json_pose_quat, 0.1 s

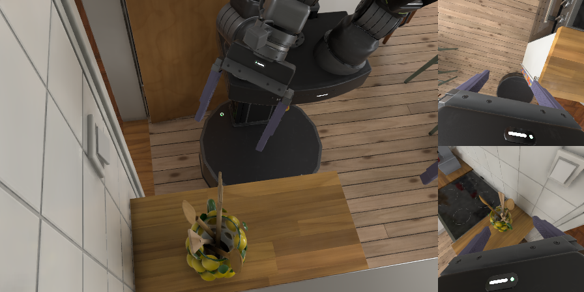R 464 -311 1251, 48 -42 -77, -56 -82 11, 110. L 549 199 1067, 0 0 -100, 0 -100 0, 110. Camera 792 -417 1834, -45 12 -89, 16 99 5
{"right": {"position": [0.464, -0.311, 1.251], "rotation": [0.146, 0.904, -0.258, 0.308], "gripper": 0.110}, "left": {"position": [0.549, 0.199, 1.067], "rotation": [0.000, -1.000, 0.000, 0.000], "gripper": 0.110}}

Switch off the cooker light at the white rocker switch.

{"right": {"position": [0.472, -0.350, 1.266], "rotation": [0.174, 0.864, -0.299, 0.365]}}
